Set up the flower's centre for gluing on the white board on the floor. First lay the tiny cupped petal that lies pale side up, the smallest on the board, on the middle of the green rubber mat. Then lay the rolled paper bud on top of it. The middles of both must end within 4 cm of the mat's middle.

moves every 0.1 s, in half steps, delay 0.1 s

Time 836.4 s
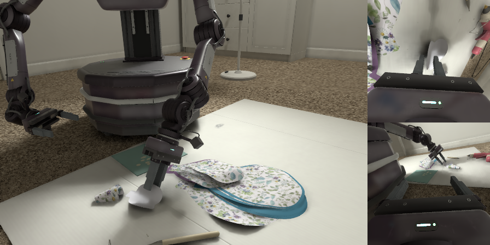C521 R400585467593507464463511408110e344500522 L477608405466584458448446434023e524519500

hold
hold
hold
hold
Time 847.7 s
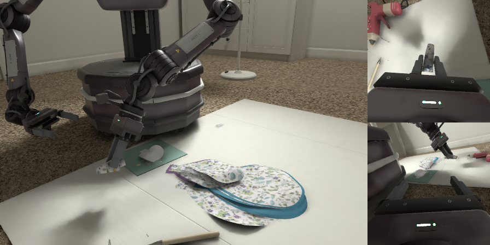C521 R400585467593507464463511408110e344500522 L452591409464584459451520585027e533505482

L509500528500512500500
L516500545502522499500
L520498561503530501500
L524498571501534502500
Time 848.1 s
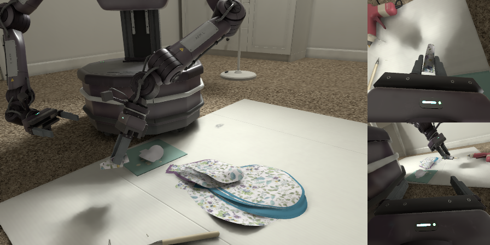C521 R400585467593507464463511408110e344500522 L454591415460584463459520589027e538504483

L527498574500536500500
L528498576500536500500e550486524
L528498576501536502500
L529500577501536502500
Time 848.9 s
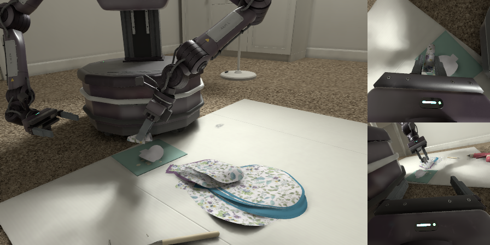C521 R400585467593507464463511408110e344500522 L466589448447584489513520597027e559496492

L514554539500520500500e492506496
L508560522e483506485
L503554505500502500500e478506482
L502542499e477506484
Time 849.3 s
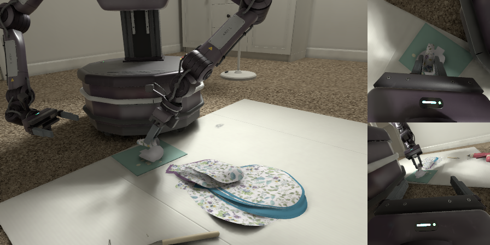C521 R400585467593507464463511408110e344500522 L470599458446584498527520594027e559497492

L501530497500500500521e483506490
L500516500
L500506500
hold
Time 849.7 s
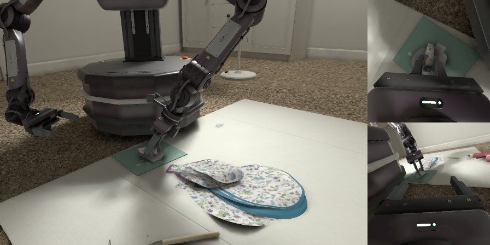C521 R400586467593507464463511408110e344500522 L470606458446584498528520594027e555498490

hold
hold
hold
hold
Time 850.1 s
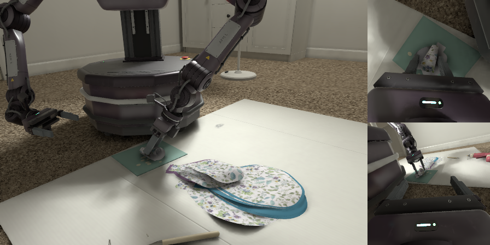C521 R400585467593507464463511408110e344500522 L470606458446584498527520594048e555498489

L508488502e511484495
L518470502500500500521e525468490
L522448500
L518428502501500502540
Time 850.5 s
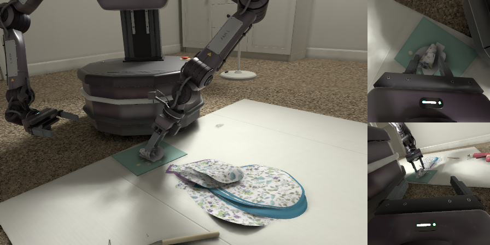C521 R400585467593507464463511408110e344500522 L472603458446584498527520594048e558494489

L514420500501500502540
L509424499502500499540
L504440499502500499529
L502462499
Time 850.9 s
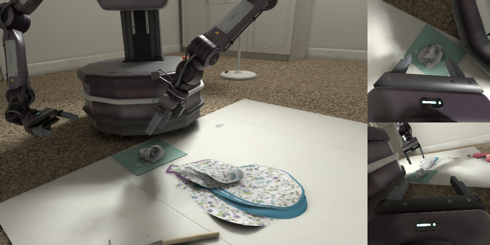C521 R400585467593507464463511408110e344500522 L475586458446584498527519594095e567485490

L500484500
hold
hold
hold
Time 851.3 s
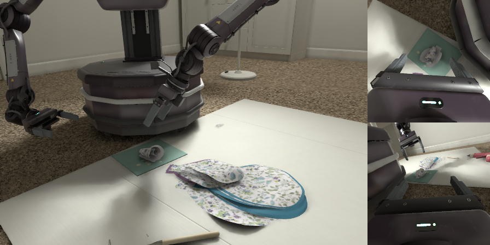C521 R400585467593507464463511408110e344500522 L475580458446584499527519594110e569483491

hold
hold
hold
hold
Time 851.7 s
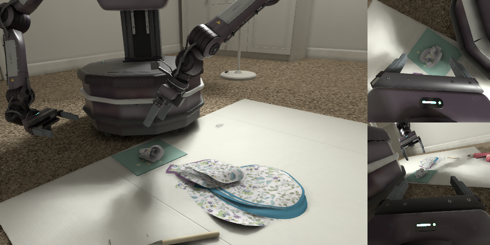C521 R400585467593507464463511408110e344500522 L475580458446584499527519594110e568483491

hold
hold
hold
hold
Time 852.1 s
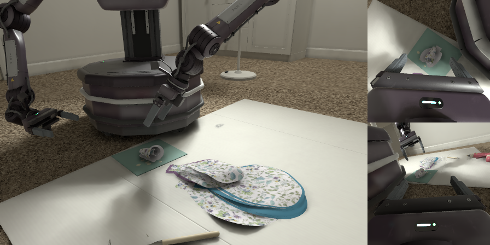C521 R400585467593507464463511408110e344500522 L475580458446584499527519594110e568483491

done
